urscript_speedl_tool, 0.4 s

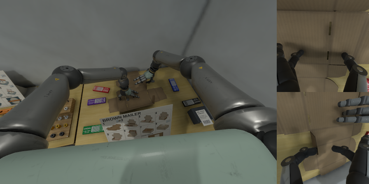R 56 685 545, -37 92 -11, -89 -39 -26, 36, tips 0 -24 125, 23 101 131, 0 30 130, -23 101 131. L -104 739 416, 1 100 0, -98 1 -22, 106, tips 0 63 145, 23 -102 129, 0 -61 147, -23 -103 129. Base. Head -6 57. Camera 1538, 0 84 54, 100 0 0

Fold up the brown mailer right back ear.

speedl(in_tool([-0.002, 0.079, 0.108, 0.03, -0.01, 0.01]), a=5) # right
rq_move(169) # right
set_thumb([0.000, -0.015, 0.006]) # right
set_index([0.000, 0.000, 0.000]) # right
set_middle([0.000, 0.000, 0.000]) # right
set_ring([0.000, 0.000, 0.000]) # right
speedl(in_tool([0.000, 0.001, 0.000, 0.00, 0.00, 0.00]), a=5) # left
rq_move(70) # left
set_thumb([0.000, 0.002, 0.000]) # left
set_index([0.000, 0.000, 0.000]) # left
set_middle([0.000, -0.003, -0.002]) # left
set_ring([0.000, 0.000, 0.000]) # left
set_base([0.000, 0.000, 0.000])
set_head([0.00, 0.00])
